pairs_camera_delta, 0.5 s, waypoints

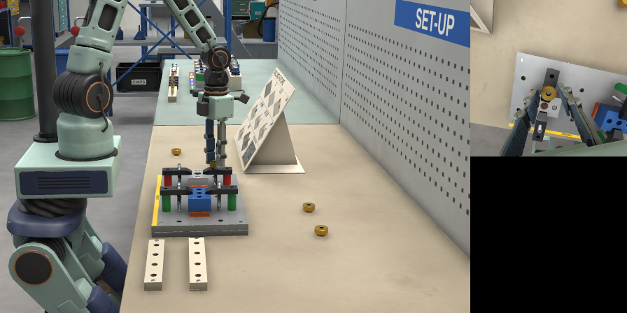R -55 6 1775, -1 96 29, 53 26 -81, 41. Base. Camera 630, 1 -96 -29

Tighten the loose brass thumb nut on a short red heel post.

position x=+0 y=+0 z=+0 rotation rx=-0.2 ry=+25.2 rz=+7.7 grip=-23 | base forward=+0 left=+0 turn_left=+0.0
